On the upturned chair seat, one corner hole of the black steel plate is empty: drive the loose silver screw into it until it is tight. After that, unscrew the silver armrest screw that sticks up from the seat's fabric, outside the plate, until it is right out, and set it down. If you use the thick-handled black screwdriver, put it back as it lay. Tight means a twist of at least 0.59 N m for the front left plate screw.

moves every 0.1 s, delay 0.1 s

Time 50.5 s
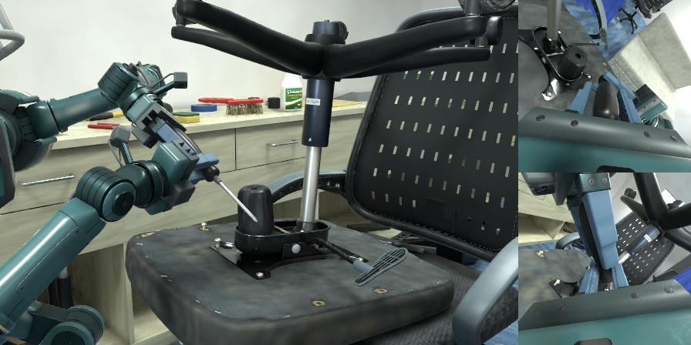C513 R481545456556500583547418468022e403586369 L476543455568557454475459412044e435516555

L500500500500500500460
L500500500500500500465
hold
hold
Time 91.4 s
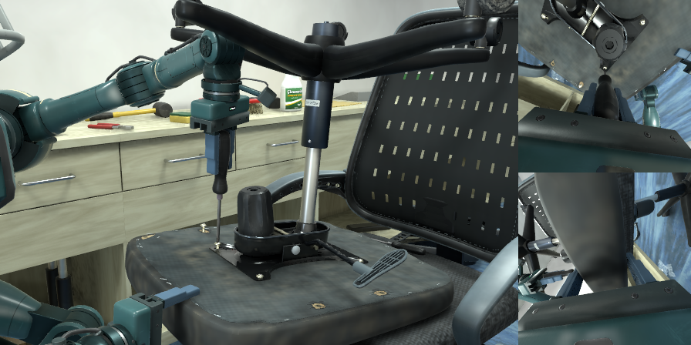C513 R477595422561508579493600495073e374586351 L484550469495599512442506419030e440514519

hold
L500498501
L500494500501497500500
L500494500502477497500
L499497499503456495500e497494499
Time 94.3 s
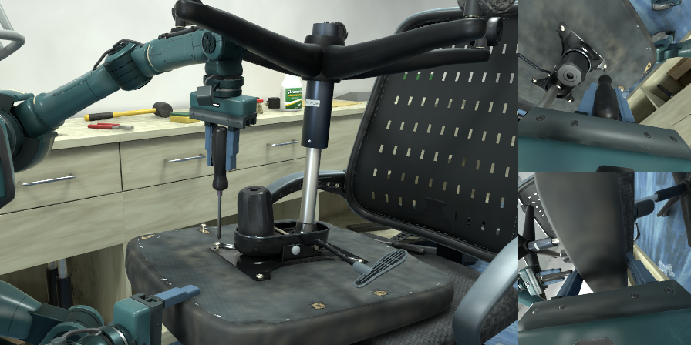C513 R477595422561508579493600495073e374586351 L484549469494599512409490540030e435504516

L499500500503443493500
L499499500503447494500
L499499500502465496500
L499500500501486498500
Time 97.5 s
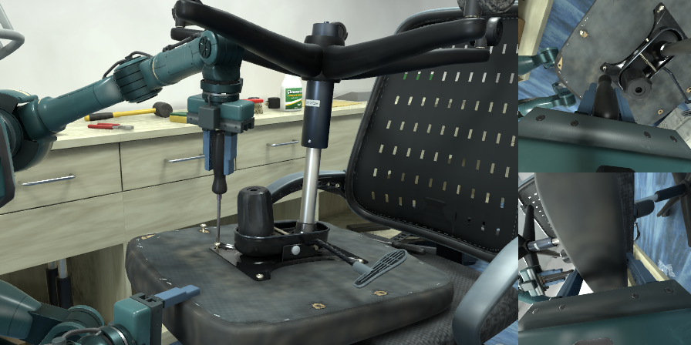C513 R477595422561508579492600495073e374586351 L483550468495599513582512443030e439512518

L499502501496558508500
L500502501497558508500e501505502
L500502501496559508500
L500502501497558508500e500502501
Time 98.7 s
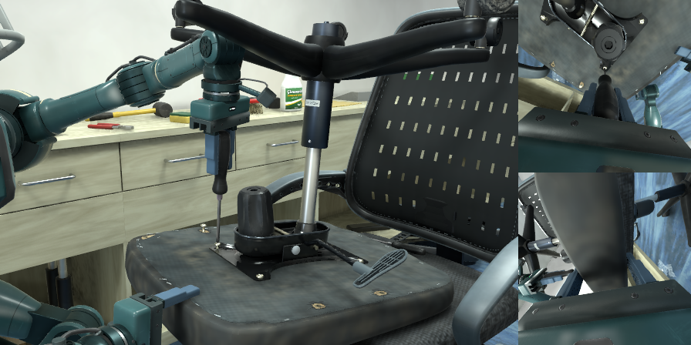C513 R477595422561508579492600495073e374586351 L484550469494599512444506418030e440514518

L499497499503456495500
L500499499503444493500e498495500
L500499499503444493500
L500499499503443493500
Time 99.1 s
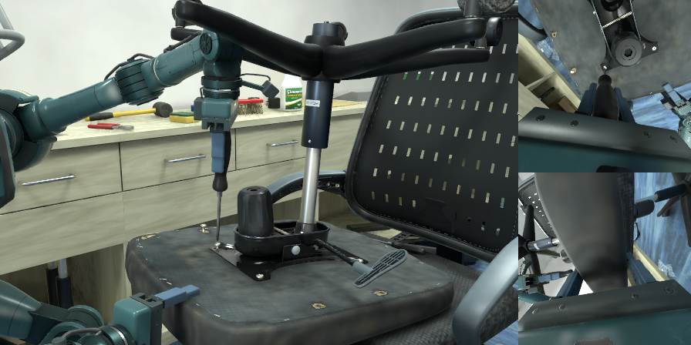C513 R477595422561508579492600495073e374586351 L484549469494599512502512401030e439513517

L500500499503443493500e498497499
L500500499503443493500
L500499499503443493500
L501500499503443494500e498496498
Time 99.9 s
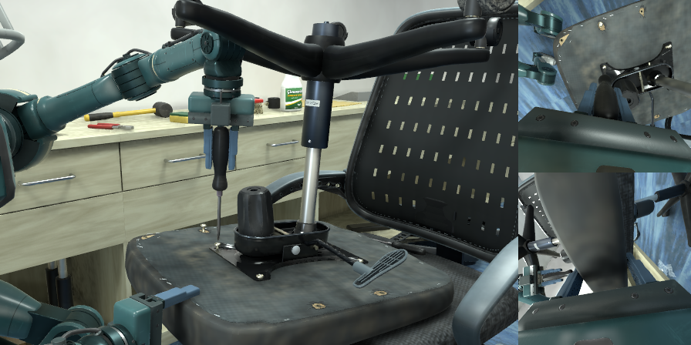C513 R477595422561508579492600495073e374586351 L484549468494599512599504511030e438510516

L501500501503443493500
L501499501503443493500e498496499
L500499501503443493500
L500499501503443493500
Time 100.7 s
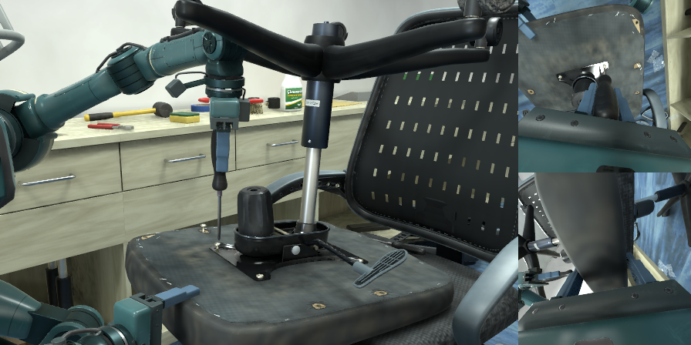C513 R477595422561508579492600495073e374586351 L485549469494599512470487595030e436507516

L499500501504442493500e497494499
L499499500503443493500
L499499501503443493500
L499500501503443493500e497493500
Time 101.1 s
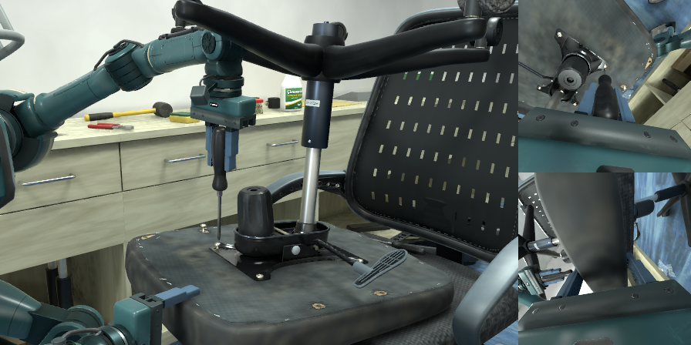C513 R477595422561508579492600495073e374586351 L484549469494599512414489550030e436505516

L499500500503443493500
L499499500503443493500
L499499500503446494500e496494498
L499499500502465496500
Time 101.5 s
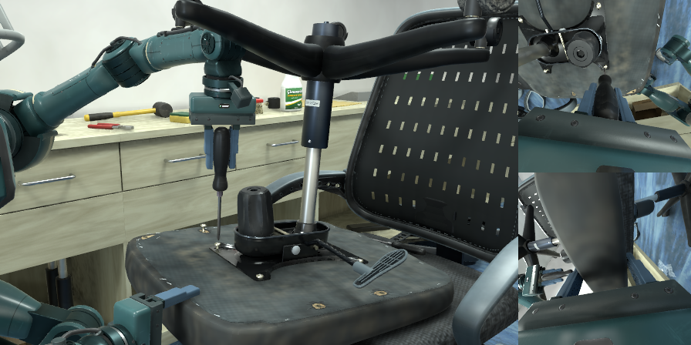C513 R477596422561508579492600495073e374586351 L484549469494599512404497471030e434503516

L500499499501486498500
L500500500
hold
hold
L500504501
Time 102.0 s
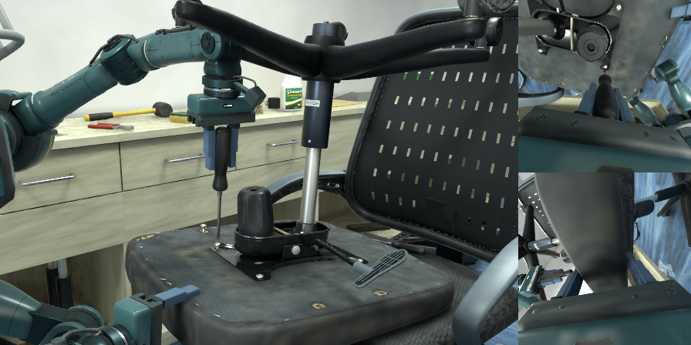C513 R477596422561508579492600495073e374586351 L484549469494599512413501451030e434501515

L499507501500503500500
L500506500499523503500
L500504500498544505500
L501504500497555507500e503506502
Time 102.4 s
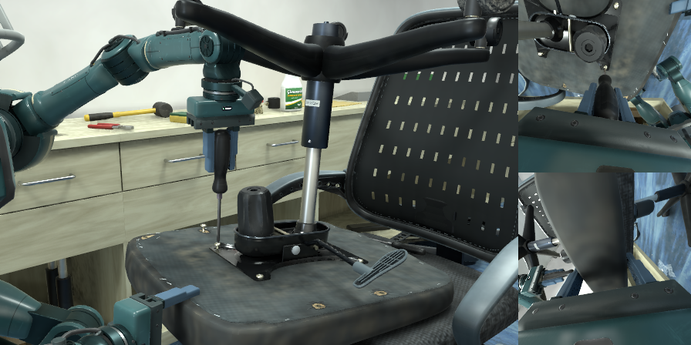C513 R477596422561509579492600495073e374586351 L484550469494599512408499462030e434502516

L501504500496558507500e504506502
L502504499497558507500e504508500
L502504499497559507500e503508502
L501504499496558507500e503506502
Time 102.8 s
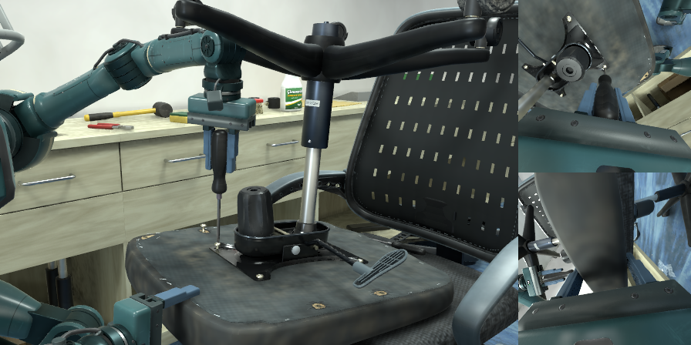C513 R477596422561509579492600495073e374586351 L484550469494599512414489549030e436505516

L501504500496558507500e503506503
L501504499496558507500e503506503
L501503499496558507500e503506502
L501502499497558506500
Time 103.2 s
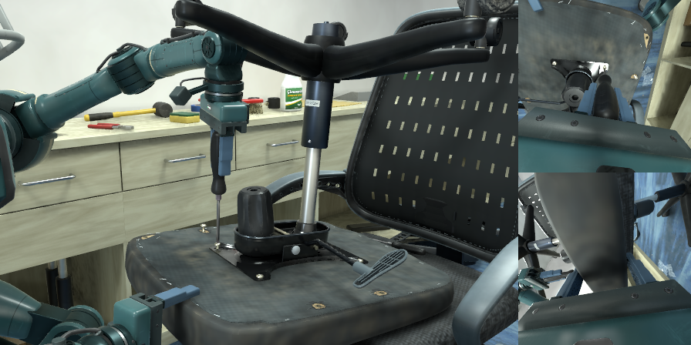C513 R477596422561509579492600495073e374586351 L484551469493599512469487594030e437507517

L501502499497558506500
L501502499496559506500e502504502
L500502499496557506500
L500502499496557506500
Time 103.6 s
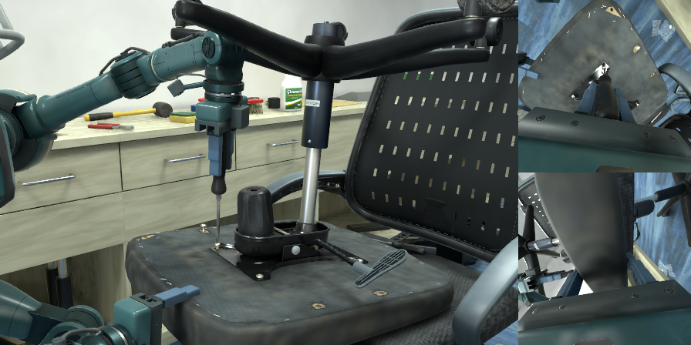C513 R477596422561509579492600495073e374586351 L484551469493599512550493586030e438509516

L500502499496559506500e502504503
L500502499496558507500
L500502499496559507500
L499502500496557507500e502503503
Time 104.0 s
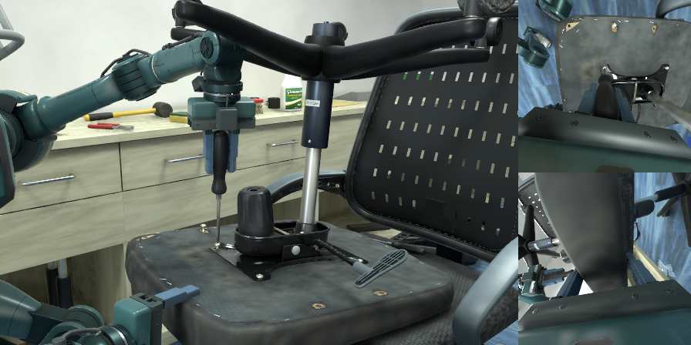C513 R477596422561509579492600495073e374586351 L484551468494599513598503521030e438511517

L499502500495558507500
L499502500496558507500
L499502500496558507500e502504503
L499502500496558507500
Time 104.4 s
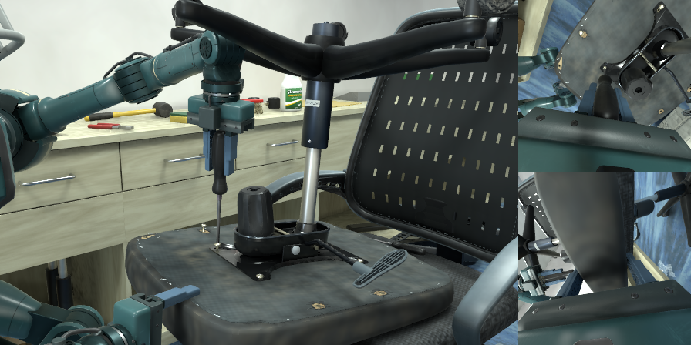C513 R477596422561509579492600495073e374586351 L484551468495599513575512435030e439513518

L499502501496559508500
L500502501497558508500e500503501
L500502501497558508500
L500502501497557507500
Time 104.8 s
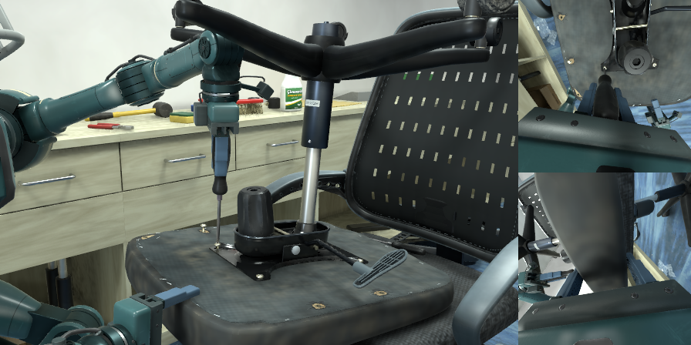C513 R477596422561509579492600495073e374586351 L484551469494599512501512401030e440514518

L500502501497554507500
L500502501498536505500
hold
hold
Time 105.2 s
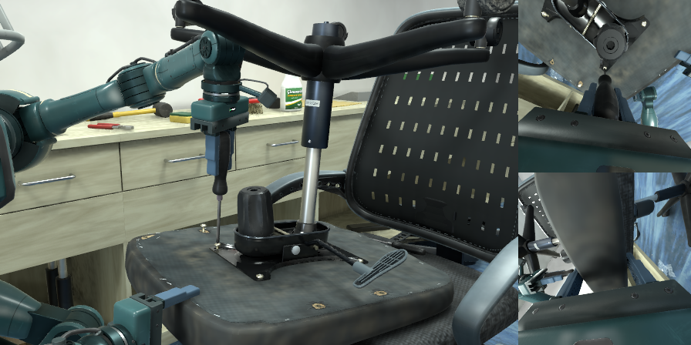C513 R477596422561509579492600495073e374586351 L484551469494599512442506418030e440515518

hold
L500498501
L500494501500496500500e498494498
L500494500502477497500e497492498
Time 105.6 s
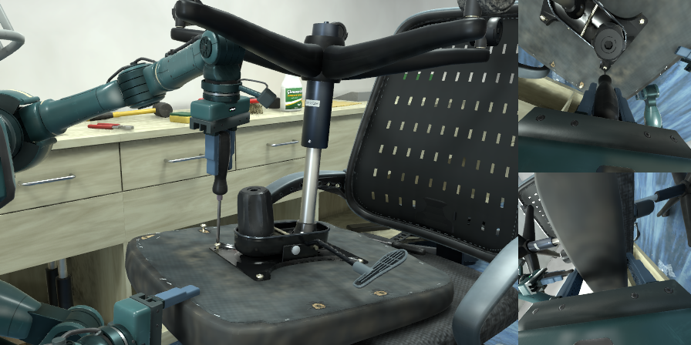C513 R477596422561509579492600495073e374586351 L484550469494599512444506417030e440514518

L499497499503457495500e498494498
L499499498503446494500
L500499499503443493500
L500499499504443493500
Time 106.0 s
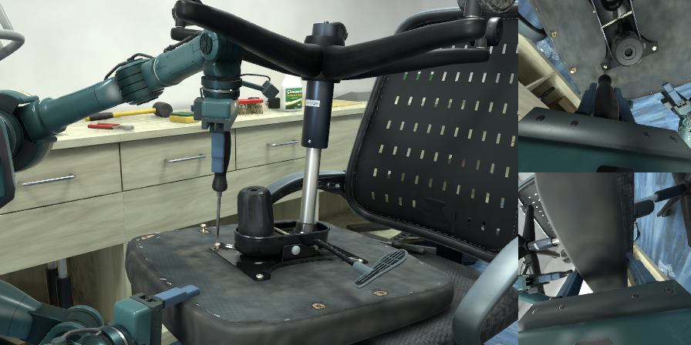C513 R477596422561509579492600495073e374586351 L483549469494599512501512401030e439513518

L500500499504443493500e498496499
L500500499503442493500
L501500499503443493500
L501500500503442493500e498496498
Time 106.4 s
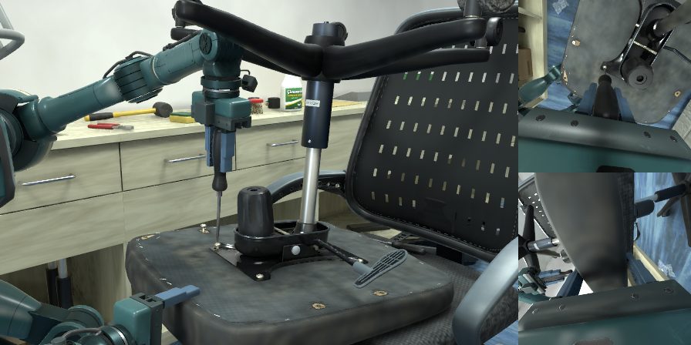C513 R477596422561509579492600495073e374586351 L484549468494599512574512434030e439512517

L501500499504442493500
L501499500503442493500
L501500500503443493500e499496499
L501500501503443493500
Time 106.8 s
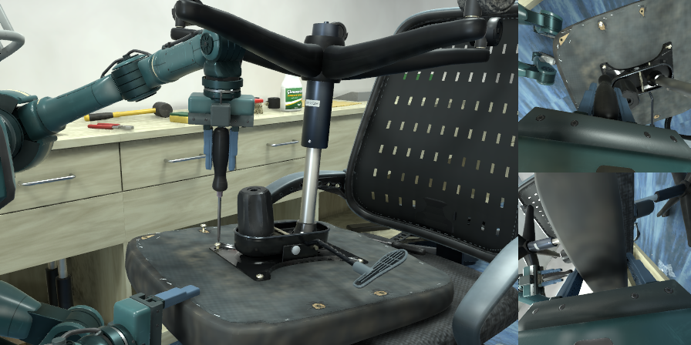C513 R477596422561509579492600495073e374586351 L484549468494599512598503522030e438510516

L500499500503443493500
L500499501503442494500e498495498
L501499501503442494500
L501499501503443493500
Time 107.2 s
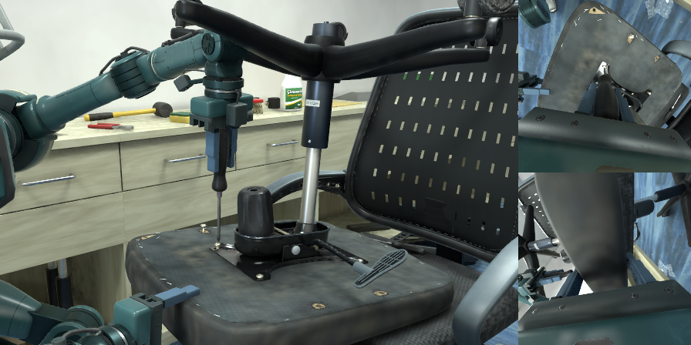C513 R477596422561509579492600495073e374586351 L484549468494599512550493587030e437509516

L500500501504443493500
L500499501503443493500e498494500
L500499500503443493500
L500499501503442493500
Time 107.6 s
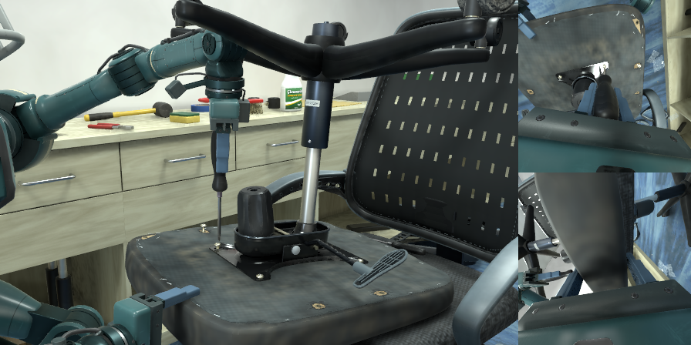C513 R477596422561509579492600495073e374586351 L485549469494599512479487597030e437508516

L499500501503444493500e498494500
L499500501503443493500
L499499501503442493500
L499499501503443494500e497493498
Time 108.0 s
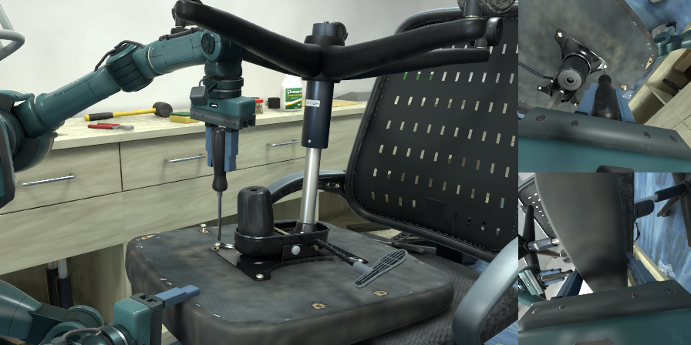C513 R477596422561509579492600495073e374586351 L484549469494599512414489550030e436505516

L499499501503443493500
L499499499503442493500
L499500500503447494500e496494497
L499500500502465496500
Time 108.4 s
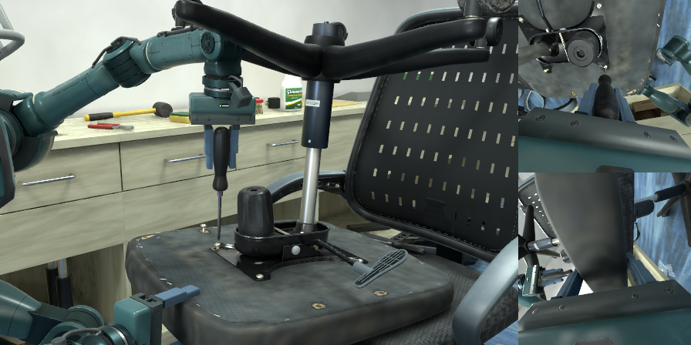C513 R477596422561509579492600495073e374586351 L484549469494599511405498470030e435503516

hold
hold
L500500500500500500500
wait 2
L499504500
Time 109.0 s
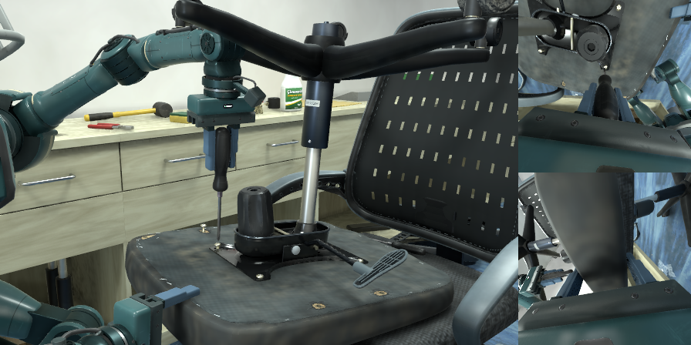C513 R477596422561509579492600495073e374586351 L484549469494599512413501451030e434502516

L499507500500503500500
L500506500499522503500
L501502500498544505500
L501502501498556507500
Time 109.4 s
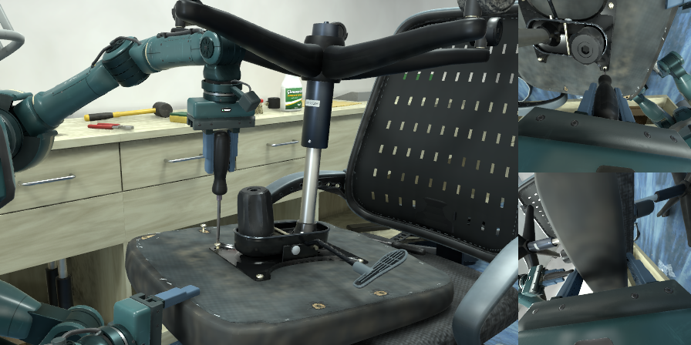C513 R477596422561509579492600495073e374586351 L484551469494599511405498469030e434502516

L502502501497558507500e503506501
L502502501497559507500
L501502500497558506500
L501502500497557506500e502505501
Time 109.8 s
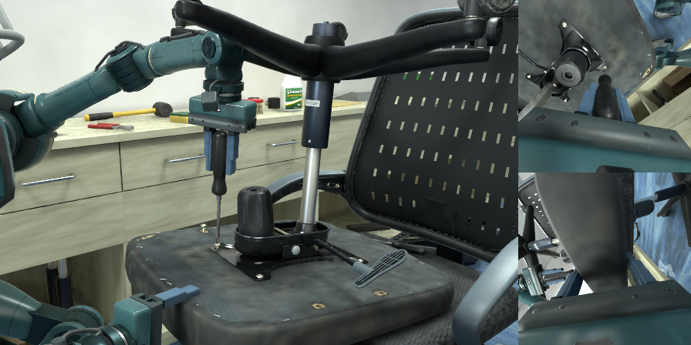C513 R477596422561509579492600495073e374586351 L484551469493599512414488550030e436505517

L502502500497558506500
L502502499497558506500
L501502499497558506500e502505501
L501502499496558506500
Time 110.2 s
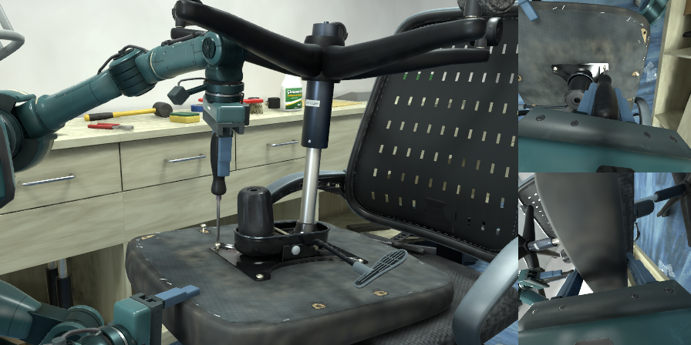C513 R477596422561509579492600495073e374586351 L484551469493599512489487599030e437508516

L501502499496559506500
L501502499496558506500e502504502
L500502499496558506500
L500502499496558506500
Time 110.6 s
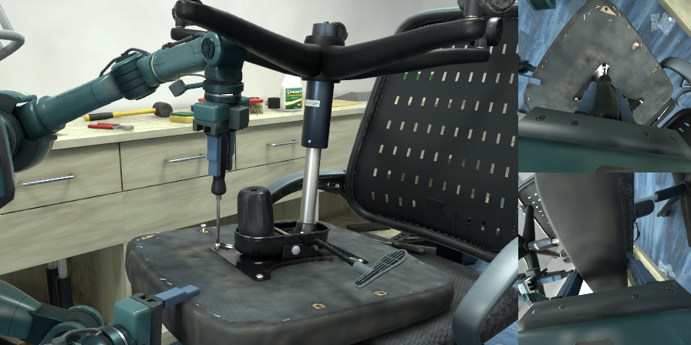C513 R477596422561509579492600495073e374586351 L484551468494599512558494581030e438510516

L500502499496559507500e501503503
L500502499496559507500
L500502499496558507500
L499502500495558507500e503504504
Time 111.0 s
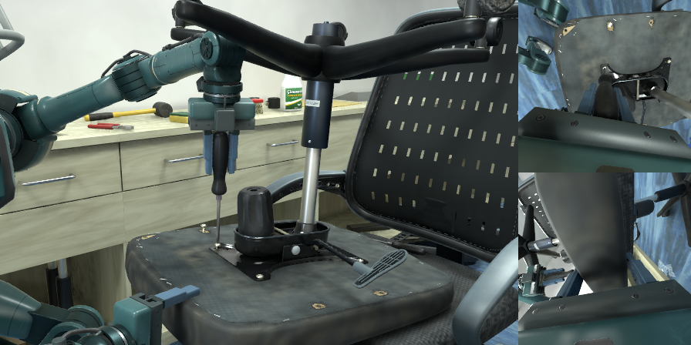C513 R477596422561509579492600495073e374586351 L484551468494599513599504512030e438511517

L499502500495558507500
L499502500496558507500
L499502500496558507500e502502502
L499502501496558508500
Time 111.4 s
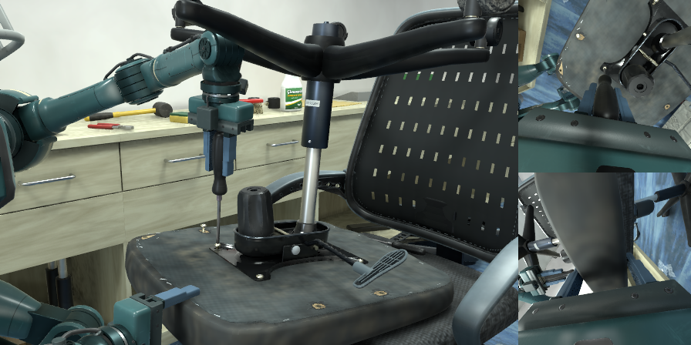C513 R477596422561509579492600495073e374586351 L483551468495599512567513427030e439513518

L499502501496558508500
L499502501497558508500
L500502501497558507500e501503502
L500502501497558508500
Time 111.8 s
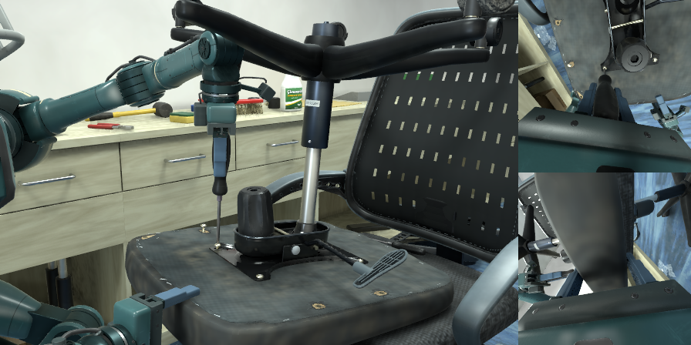C513 R477596422561509579492600495073e374586351 L483551469495599512501512401030e440514518

L500502501497553507500
L500502501498536505500
hold
hold
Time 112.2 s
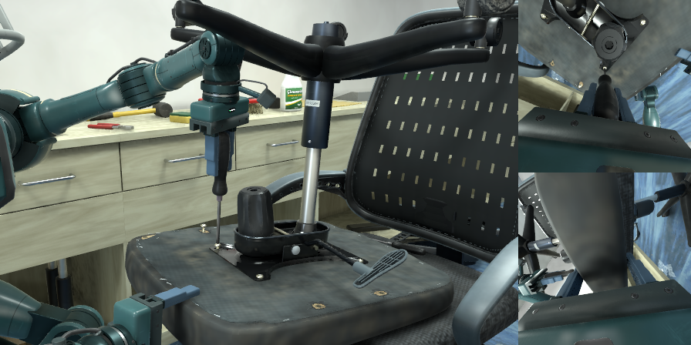C513 R477596422561509579492600495073e374586351 L484551469494599512443506418030e440515519

hold
L500498501
L500494501500497500500
L500494500502477497500e497493498
L499497499503456495500e497493498
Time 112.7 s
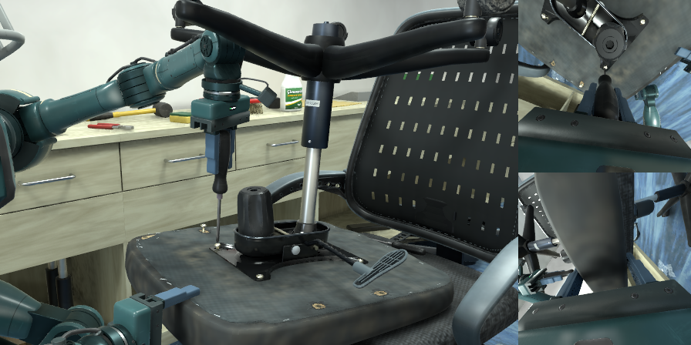C513 R477596422561509579492600495073e374586351 L484550469494599512446507416030e440515518

L499499498503446494500e496490498
L500499499503444493500
L500499499504442493500e496493499
L500500499503443493500
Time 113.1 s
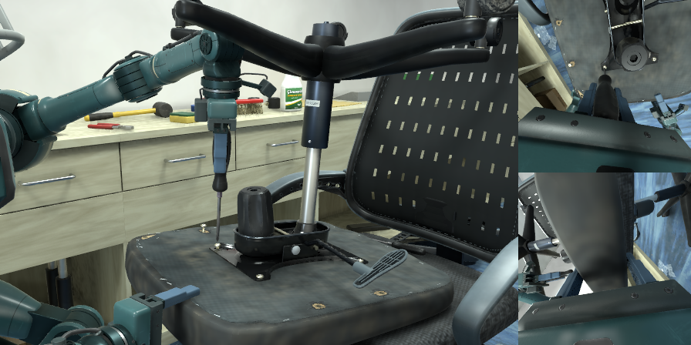C513 R477596422561509579492600495073e374586351 L483549469494599512532513406030e438511517

L500499499503443493500
L501500499503443493500e498496498
L501500499504443493500
L501499499504443493500
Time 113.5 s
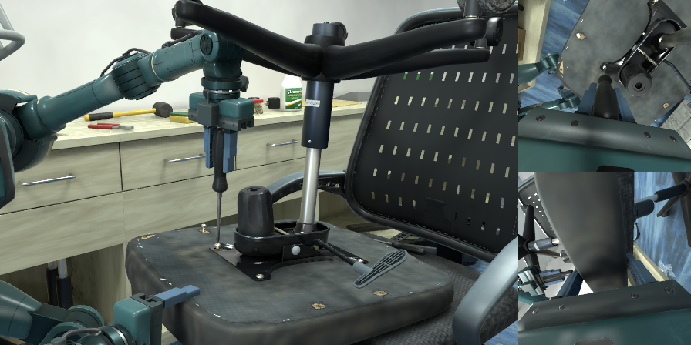C513 R477596422561509579492600495073e374586351 L484550468494599512587511451030e438510517

L501499500503442493500e498495498
L501500501503443493500
L500500500503443493500
L500500500503443494500e497495498
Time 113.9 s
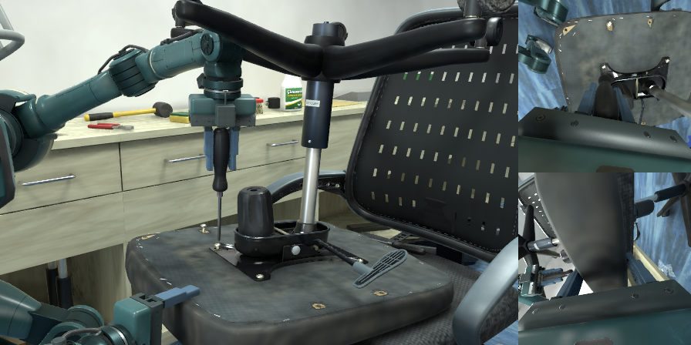C513 R477596422561509579492600495073e374586351 L484550468494599512591500541030e437508516

L501499500503443493500
L501499501503443493500
L500500501503442493500e498496500
L500499502503442493500
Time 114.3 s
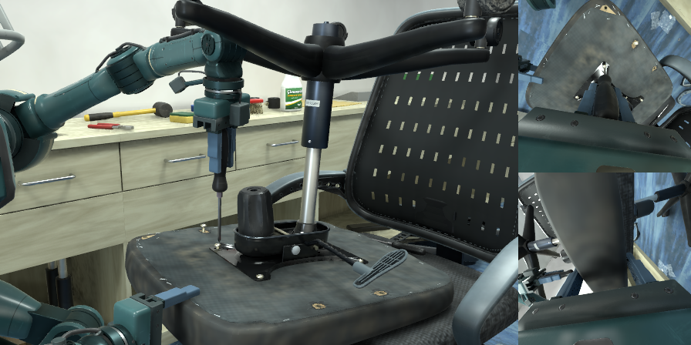C513 R477596422561509579492600495073e374586351 L485550468494599512541492591030e436507515

L500499501503442493500
L500499501503443493500e497494499
L500500501503443493500
L499499501503443493500e496492498
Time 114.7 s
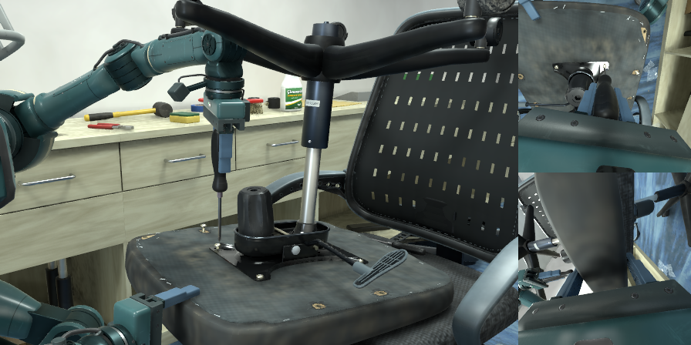C513 R477596422561509579492600495073e374586351 L485549469494599512460487591030e435505515

L499499502503442494500
L499499500503443493500
L499500500503443493500
L499499500503443493500
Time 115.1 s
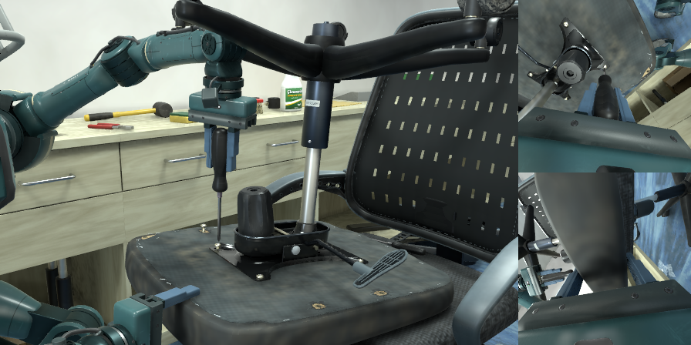C513 R477596422561509579492600495073e374586351 L484549469494599512402492521030e434502515

L499499501503443493500e496492498
L499499500503447494500
L499499500502465496500
hold
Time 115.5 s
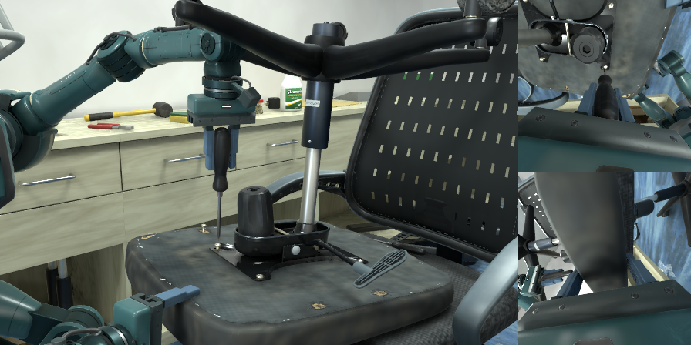C513 R477596422561509579492600495073e374586351 L484549469494599512412500452030e432500514

L500500500
L500500500500500500500
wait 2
L500504500
L499507500500504500500
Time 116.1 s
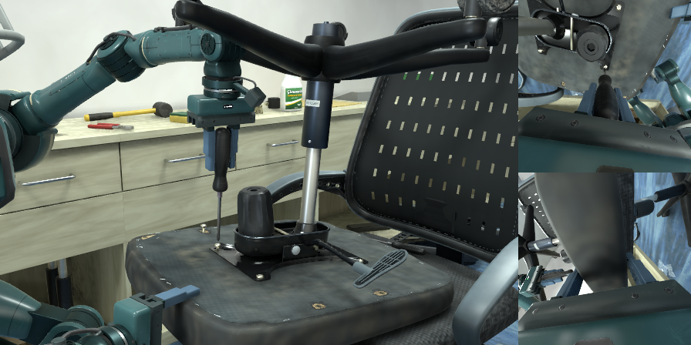C513 R477596422561509579492600495073e374586351 L484549469494599512413501451030e433500514

L500506500499523503500
L501504500498544505500e503505503
L501504500497555507500e504506503
L501504500496557507500e504507504
